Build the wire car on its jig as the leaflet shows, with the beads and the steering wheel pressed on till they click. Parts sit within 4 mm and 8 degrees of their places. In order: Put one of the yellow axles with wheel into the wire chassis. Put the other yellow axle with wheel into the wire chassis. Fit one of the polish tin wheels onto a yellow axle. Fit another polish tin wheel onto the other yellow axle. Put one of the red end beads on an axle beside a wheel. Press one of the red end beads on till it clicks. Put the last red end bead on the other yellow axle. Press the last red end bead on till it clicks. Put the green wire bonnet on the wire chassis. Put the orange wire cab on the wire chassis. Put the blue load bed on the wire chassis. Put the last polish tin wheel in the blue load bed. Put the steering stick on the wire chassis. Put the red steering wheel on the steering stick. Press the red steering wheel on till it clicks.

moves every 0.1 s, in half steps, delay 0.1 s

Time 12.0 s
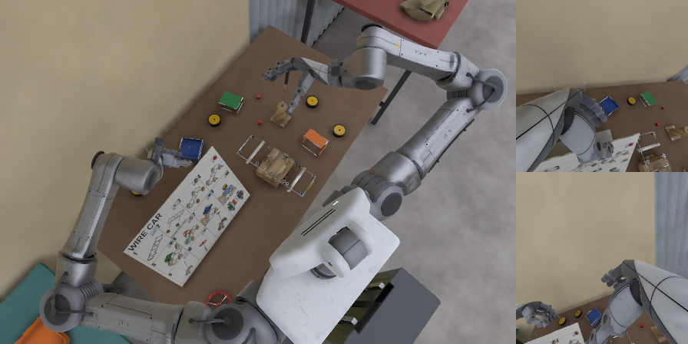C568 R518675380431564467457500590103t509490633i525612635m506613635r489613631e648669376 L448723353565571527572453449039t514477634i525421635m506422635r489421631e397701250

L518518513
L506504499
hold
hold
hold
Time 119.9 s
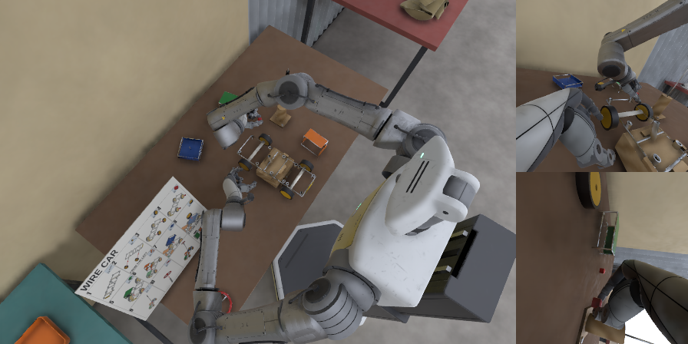C568 R508789430579557521473501596004t516536634i517565635m507547570r489545562e535698398 L496786363555562556572500430039t512487634i516411635m507453580r489457572e472749231

R513432498465510513500 L508498507
R513432498465510513500
R512434499465510513500t501511497r500501499 L504498502
R512434499465510513500
R513440498462512513500
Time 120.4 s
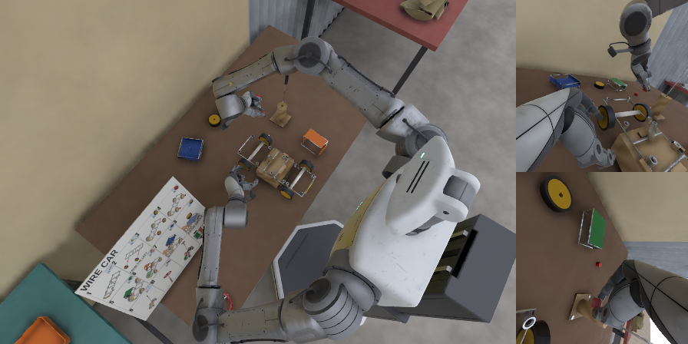C568 R510772428573569497479526594004t516536634i517565635m507548568r489546560e547679413 L497786365554562557572500431039t512487634i516411635m507453580r489457572e473751233

R513446498463512514500
R514456499463512514500
R514468499465510513500
R514480499465510513500
R513492498465510513500
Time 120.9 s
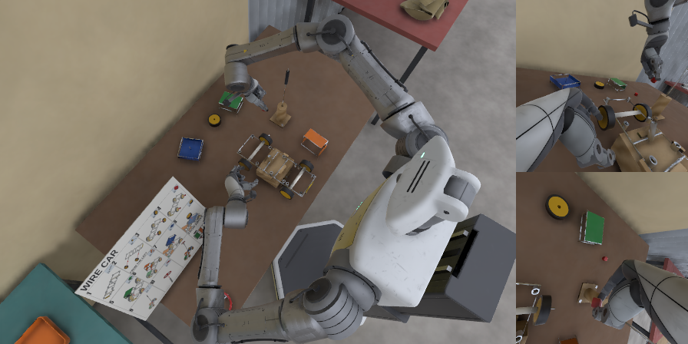C568 R513761427562571467482554582004t516536634i517565635m507548568r489546560e565672426 L497786365554562557572500431039t512487634i516411635m507453580r489457572e474751233

R515502497463510514500
R515512497463510514500
R515522497465512513500
R513532498465512513500 Li501500500
R513540498465510513500
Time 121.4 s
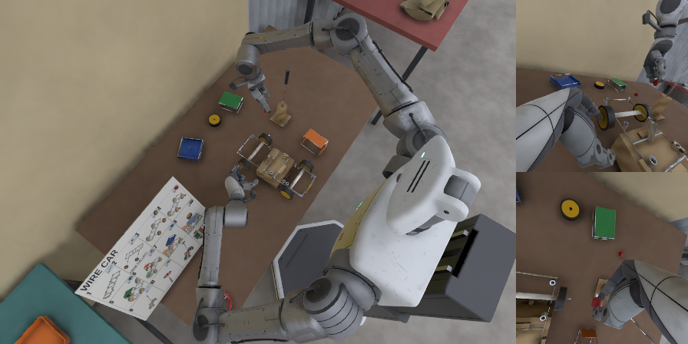C568 R515765425550564441481574564004t516536634i517565635m507548568r489546560e577681432 L497786365554562557572500431039t512487634i516412635m507453580r489457572e474751233

R515548497466510515500
R515552494466510515500
R515554494466510515500
R514554495466510515500 Li502499500
R516554491466510515500
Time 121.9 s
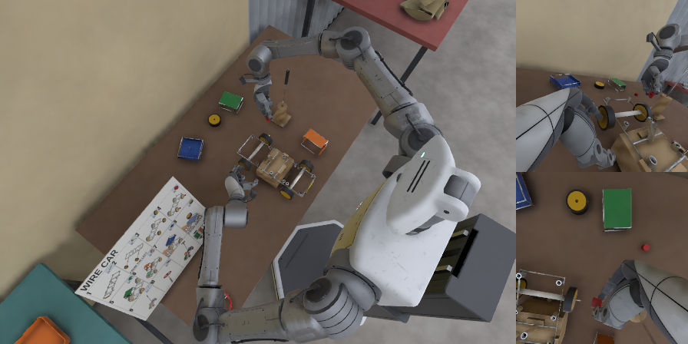C568 R518777423538548421475588541004t516536634i517565635m507548568r489546560e584697435 L497786365554562557572500431039t512487634i516411635m507453580r489457572e474751233

R516554481468510514500t501511497
R516546471475508511500t501511497 Li501500501
R515532459t501511497
R510516463t501511497
R506506478500502500500t501511497
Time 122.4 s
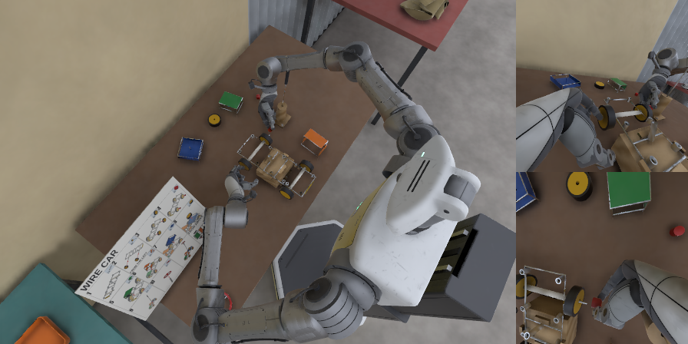C568 R520786417531536412470592527004t516536634i517565635m507548568r489546560e589708434 L497786365554562557572500431039t512487634i517411636m507453580r489457572e474751233

Rt501511497
Rt501511497
Rt501511497
Rt501511497
R500498497t501511497
Rt501511497
Rt501511497
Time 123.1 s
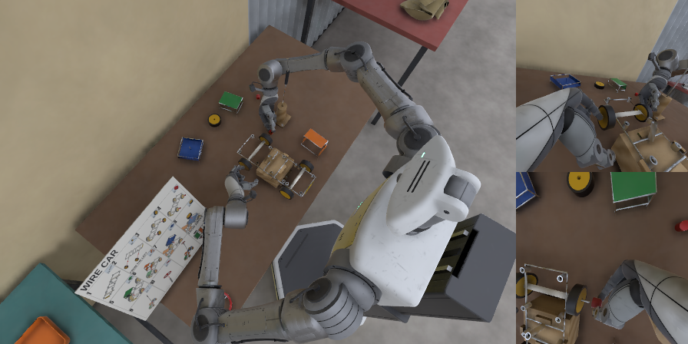C568 R521787415530536412471592527004t516536634i517565635m507548568r489546560e591709434 L497786365554562557572500431039t512487634i517411636m507453580r489457572e474751233

Rt501511497 Li500500499
Rt501511497
Rt501511497
R500498497t501511497
Rt501511497
Rt501511497 Li501500501
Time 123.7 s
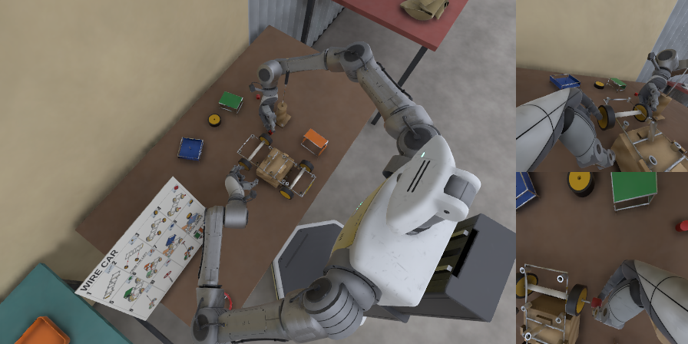C568 R520787415530536412471592527004t516536634i517565635m507548568r489546560e590709434 L497786365554562557572500431039t512487634i516411635m507453580r489457572e474751233

Rt501511497
Rt501511497
Rt501511497
Rt501511497
Rt501511497 Li501501500
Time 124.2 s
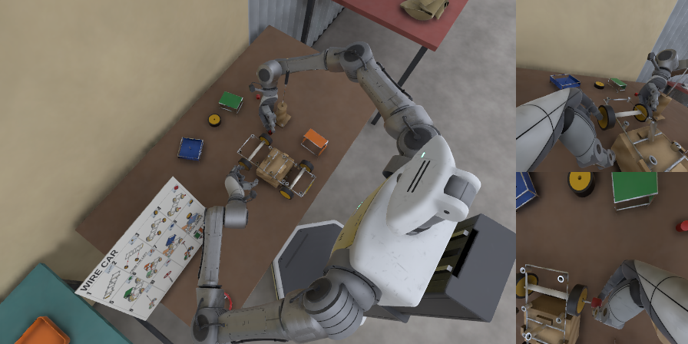C568 R520787415530536412471592527004t516536634i517565635m507548568r489546560e590709434 L497786365554562557572500431039t512487634i516411636m507453580r489457572e474751233

Rt501511497
Rt501511497
Rt501511497
Rt501511497
Rt501511497
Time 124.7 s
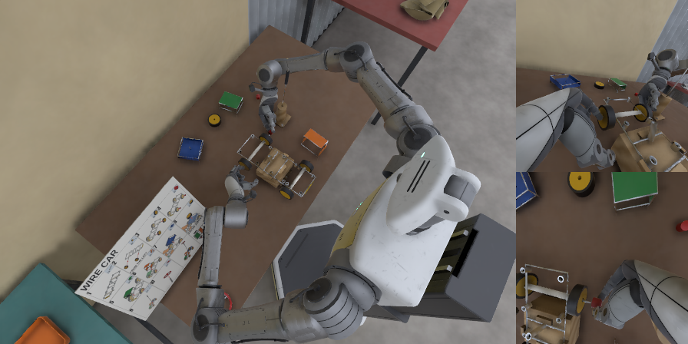C568 R520787415530536412471592527004t516536634i517565635m507548568r489546560e590709434 L497786365554562557572500431039t512487634i516411635m507453580r489457572e474751233

Rt501511497
Rt501511497
Rt501511497
Rt501511497
Rt501511497
R503498498498500501500t501511497
R504500495497502502500t501511497
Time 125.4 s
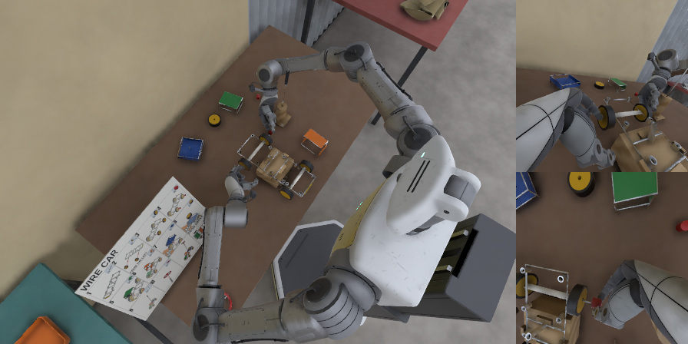C568 R520787415530536411470592527004t516536634i517565635m507548568r489546560e591709434 L497786365554562557572500431039t512487634i516411635m507453580r489457572e474751233

R501500492t501511497
R496498488498502501500t501511497e493500498
R493498488t501511497e490498497 Li500501500
R495498489t501511497
R495498489t501511497
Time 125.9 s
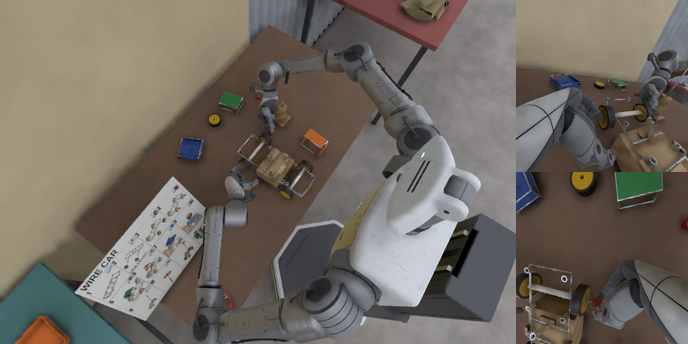C568 R520787413528535411470592526004t516536634i517565635m507548568r489546560e591709435 L497786365554562557572500431039t512487634i516411635m507453580r489457572e474751233

R495498489t501511497
R496498491t501511497
Rt501511497
Rt501511497
Rt501511497 Li501500501
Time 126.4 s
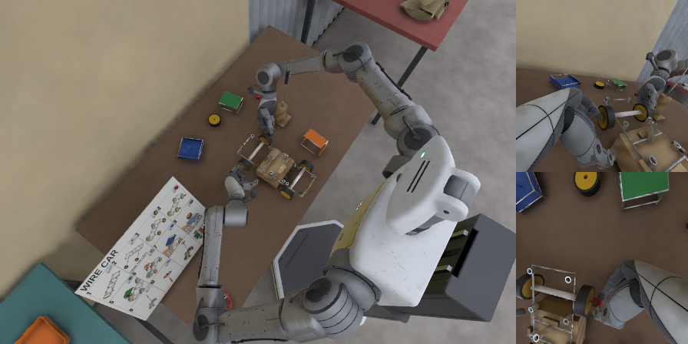C568 R518787411528535411470592526004t516536634i517565635m507548568r489546560e590709434 L497786365554562557572500431039t512487634i516412636m507453580r489457572e474751233

Rt501511497 Li502500501
Rt501511497
Rt500506498i501494498 Li502499500
Rt500501500i500499500
Rt500499500i500501500
hold
Rt500499500i500501500
Ri500501500
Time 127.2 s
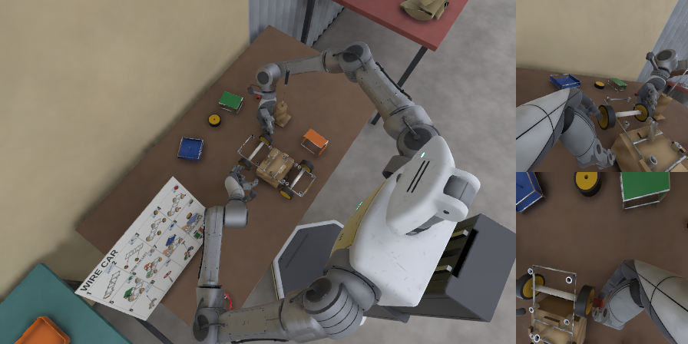C568 R518787411528535411470592526007t516534634i517567635m507548568r489546560e590709434 L497786365554562557572500431039t512487634i517411636m507453580r489457572e474751233

Rt499496500i499504500
Rt499492500i500508500m500500502r500498505
Rt499490500i500510500m500499508
Rm500499505r500499507
Rm499500507r500499506 Li500500499
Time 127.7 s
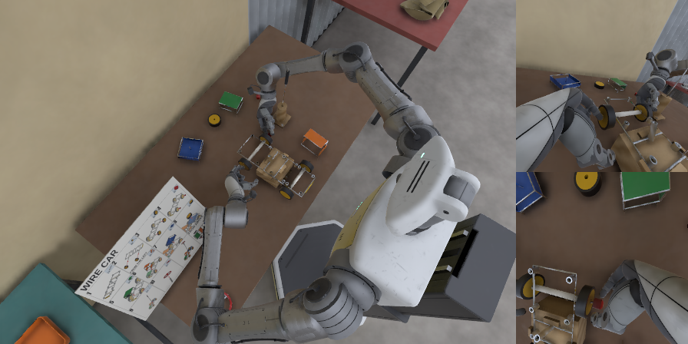C568 R518787411528535411470592526022t514524634i517577635m507547574r489544566e590709434 L497786365554562557572500431039t512487634i517411636m507453580r489457572e474751233

Rm499500506r500499505
hold
Rm500500502r500500502
Rr500500501 Li501500501
hold
hold
Li501501500
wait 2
R507494502
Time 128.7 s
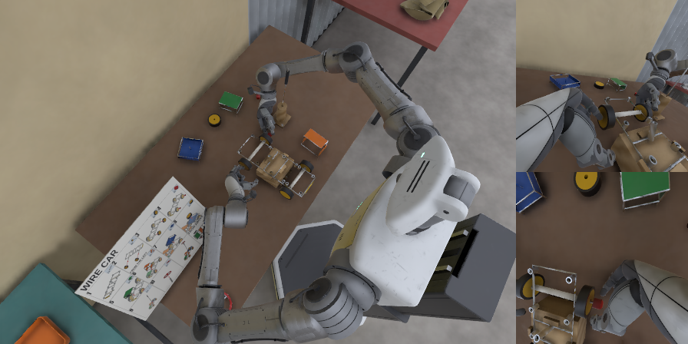C568 R518787411528535411470592526023t514523634i517579635m507547580r489543571e590709434 L497786365554562557572500431039t512487634i516411635m507453580r489457572e473751233

R517488513
R522476516
R520460507
R512458499 Li501501501
R505474494
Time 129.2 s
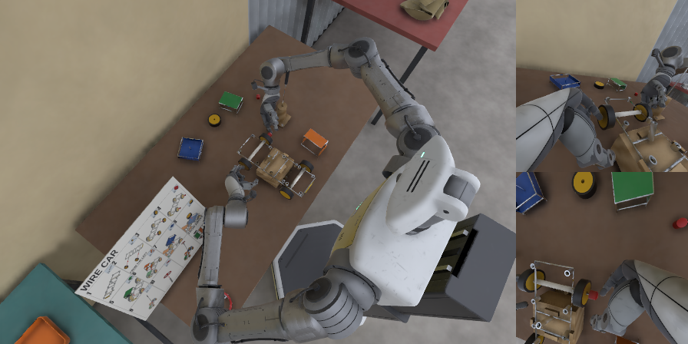C568 R522781414528535411470592526023t514523634i517579635m507547580r489543571e595704436 L497786365554562557572500431039t512487634i516411635m507453580r489457572e473751233

R501492494
R498498494
R497498492 L504500502
R495498489 L508500504
R492498486 L510498507i501500500
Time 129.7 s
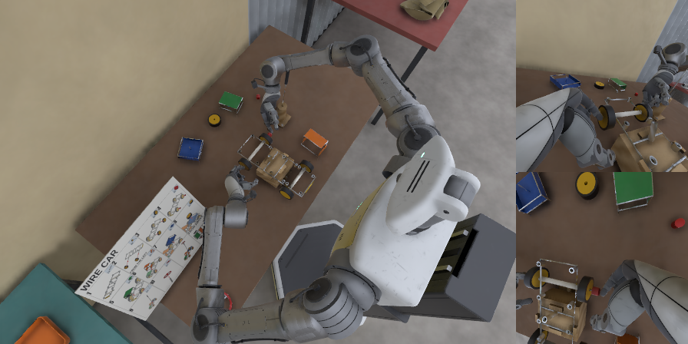C568 R522780413528535411470592526023t514523634i515578635m507547580r489543571e594704436 L497786365554562557572500431039t512487634i516412636m507453580r489457572e474752233

R490498483i501500500 L512498509
R490498483 L514500509i502499500
L513500508i503498500
Ri502499501 Li504497500
Li504497501
